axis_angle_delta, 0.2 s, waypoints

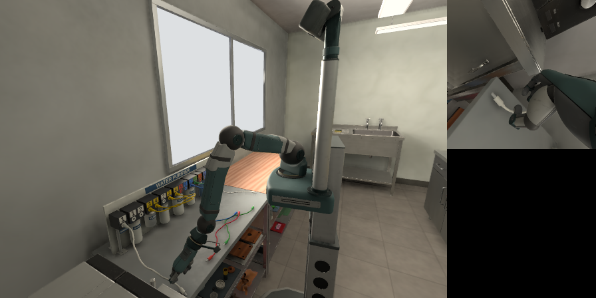R 434 436 71, 32 -10 -94, 27 96 0, 16, tips 17 25 106, 17 69 108, 6 43 75. Base. Camera -4 1002 768, 37 -90 -25, -93 -37 -4

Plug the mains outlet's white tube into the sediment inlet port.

position: -0.1 0.0 -2.8; rotation: 0.20 0.64 -0.74 3.8; gripper: 1.6; thumb: 0.0 0.0 0.0; index: 0.0 0.0 0.0; middle: 0.0 0.0 0.0
base: 0.0 0.0 0.0
